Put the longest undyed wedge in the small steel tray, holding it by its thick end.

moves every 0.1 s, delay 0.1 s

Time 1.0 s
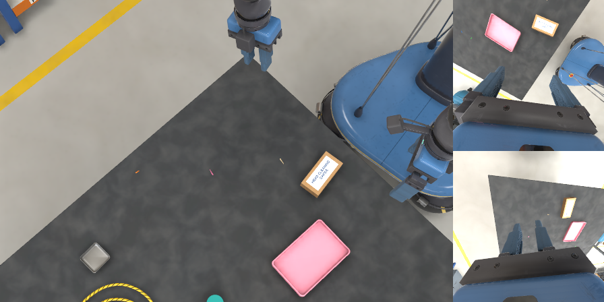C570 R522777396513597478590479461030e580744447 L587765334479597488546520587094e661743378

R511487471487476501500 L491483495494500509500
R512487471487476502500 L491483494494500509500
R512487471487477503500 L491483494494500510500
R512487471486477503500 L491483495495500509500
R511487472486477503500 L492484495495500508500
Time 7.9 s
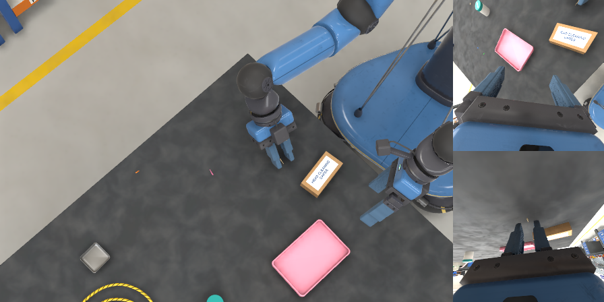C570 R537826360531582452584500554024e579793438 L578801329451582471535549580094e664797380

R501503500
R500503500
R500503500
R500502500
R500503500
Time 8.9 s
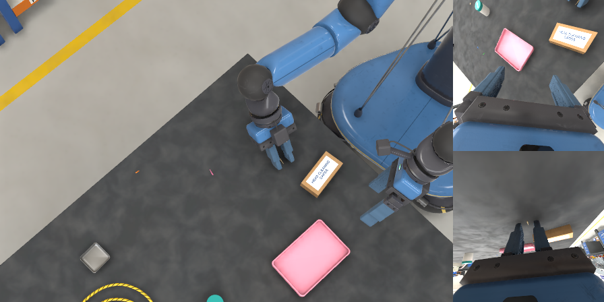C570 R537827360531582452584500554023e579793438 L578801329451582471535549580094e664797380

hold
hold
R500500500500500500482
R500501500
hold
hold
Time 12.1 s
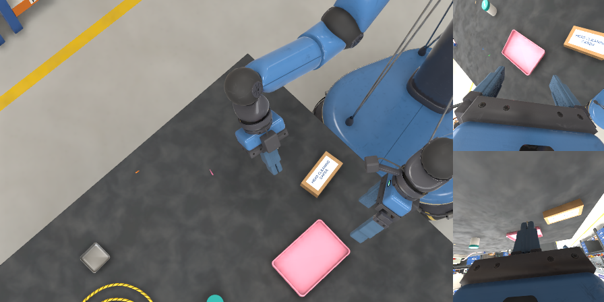C570 R529812347532582453583500557002e565791423 L571801317452582470533549581094e655797369

B525495507
B521496506
B515497504
B508498502
hold
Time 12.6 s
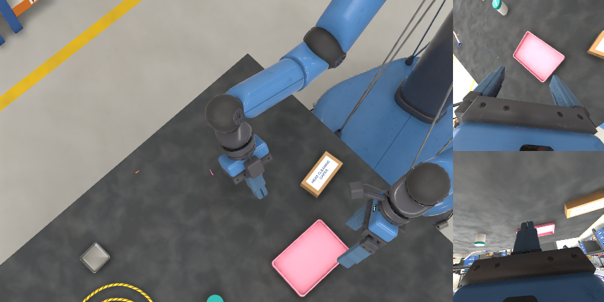C570 R522813337533582454581500558002e558791415 L565801307452582469531549582094e649797363

B501500500
hold
B503500501
B504499501
B505499501
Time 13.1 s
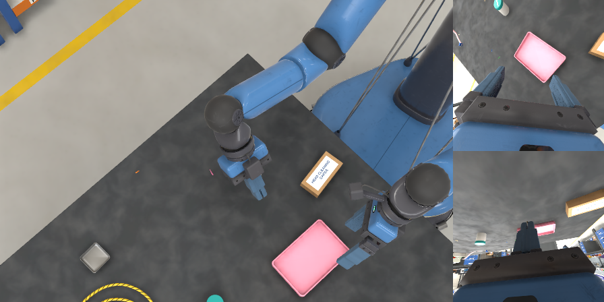C570 R522812336533582454581500558002e557791414 L565801307452582469531549582094e648797362

B505499501
B506499502
B506499502
B507499502
B508498502
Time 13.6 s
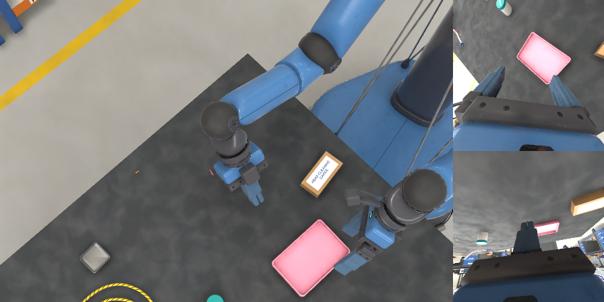C570 R520812333534582454581500559002e555791412 L563801304452582468530549582094e646797360

B509498502
B509498502
B510498503
B510498503
B510498503
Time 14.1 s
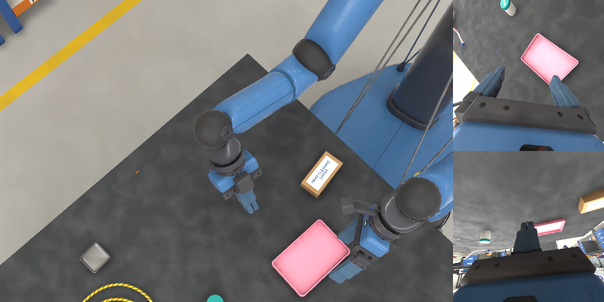C570 R517812329534582454580500560002e552791407 L560801300453582468530549582094e643797357

B510498503
B510498502
B510498502
B510498503
B510498503
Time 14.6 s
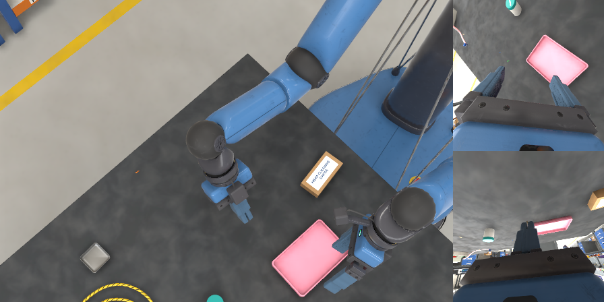C570 R514812323535582455580500560002e547791401 L557801295453582467529549582094e639797352

B510499503
B510499503
B510498502
B509498502
B508498502
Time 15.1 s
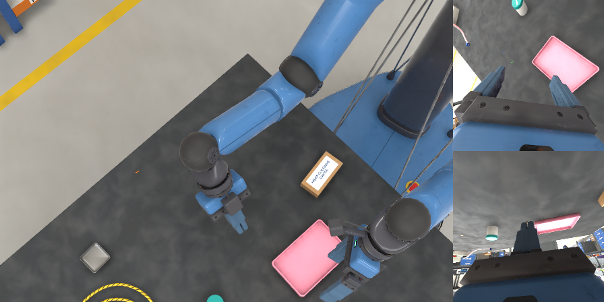C570 R511812318535582455579500561002e544791397 L555801290453582467528549583094e636797348

B507498502
B507499502
B507499502
B506499502
B505499501
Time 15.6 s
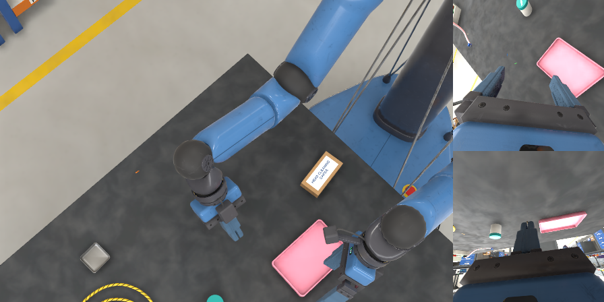C570 R509812314535582455579500562002e541791393 L553801286454582467527549583094e634797345

B504499501
B503499501
B502500501
B502500500
hold
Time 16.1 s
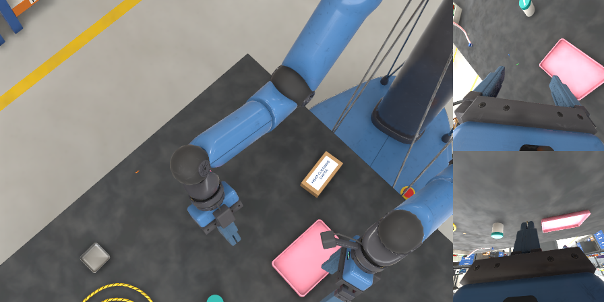C570 R508812312536582455578500562002e540791392 L552801285454582466527549583094e633797344

hold
hold
hold
hold
hold
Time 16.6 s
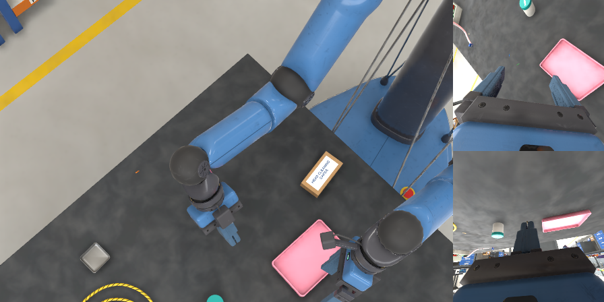C570 R508812312535582455578500562002e540791392 L552801285454582466527549583094e632797344

hold
hold
hold
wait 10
R492500499501503500500
R482501498502506501500
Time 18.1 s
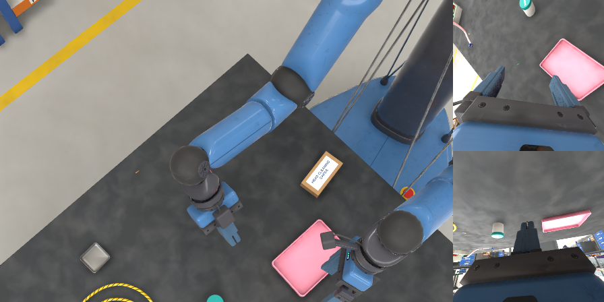C570 R508812312535582455579500562002e540791392 L552801285454582466527549583094e632797344

R475501497503510502500
R470502496504514502500
R469501496504516502500
R470501496504517502500
R471500496503517503500
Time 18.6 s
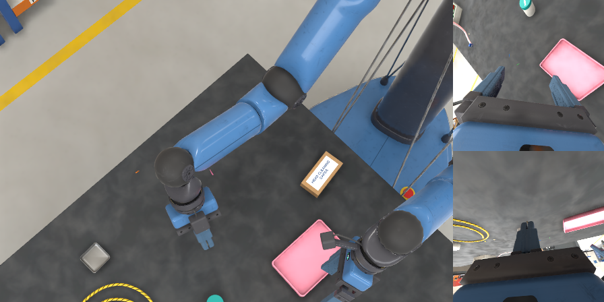C570 R491813310520587454592499538002e534787389 L552801285454582466527549583094e632797344

R473500497502517503500
R474500497501518502500
R475500497501518502500
R475500498501518503500
R475499498500518503500
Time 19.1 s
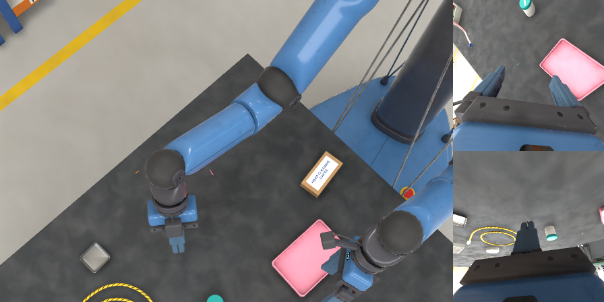C570 R477814308503588453600501508002e532785388 L552801285454582466527549583094e632797344

R476499498498518502500
R476499498498518502500
R475499498498517502500
R475499498497517503500
R475499499496517503500
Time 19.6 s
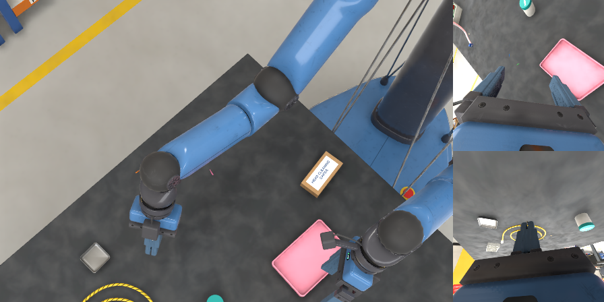C570 R462813307481586453596505471002e530783387 L552801285454582466527549583094e632797344

R474499499495517502500
R473500498494517502500
R472501498494517502500
R470503498493517502500
R468505498493516503500
